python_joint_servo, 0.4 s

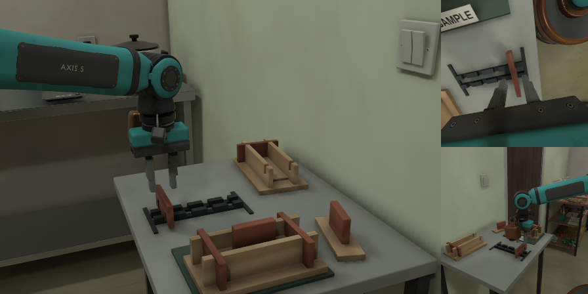R joints -40 -7 111 0 76 -62, 458 335 81, 0 1 -100, -98 -20 0, 32. Camera 448 -537 473, 14 93 -34, 99 -16 -3
arm.servo_j([-0.698, -0.119, 1.937, 0.007, 1.319, -1.078])
arm.gripper.move(0.032)

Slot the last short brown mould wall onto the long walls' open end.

arm.servo_j([-0.702, -0.104, 1.992, -0.001, 1.254, -1.061])
